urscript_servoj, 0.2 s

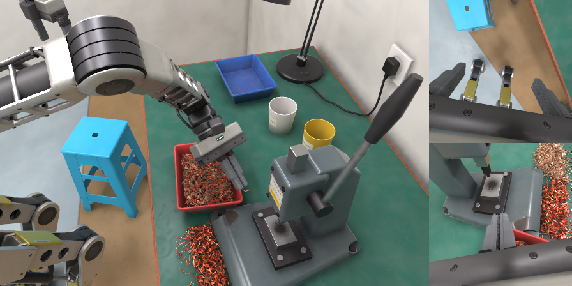R joints -56 131 9 93 -101 76 -34, 364 -569 111, -25 -73 -64, -94 33 0, 2. L joints 101 14 -83 93 102 -99 81, 404 -3 265, 0 0 -100, 0 -100 0, 110. Torso joints 360. Camera 1 -765 688, 55 39 -74, 55 -83 -3
servoj([-0.9739, 2.2930, 0.1547, 1.6203, -1.7578, 1.3346, -0.5892]) # right
rq_move(250) # right
servoj([1.7672, 0.2403, -1.4454, 1.6180, 1.7721, -1.7317, 1.4057]) # left
rq_move(0) # left
set_torso([0.360])

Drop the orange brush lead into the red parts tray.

servoj([-0.9937, 2.3768, 0.2006, 1.7414, -1.7789, 1.3446, -0.4941]) # right
rq_move(245) # right
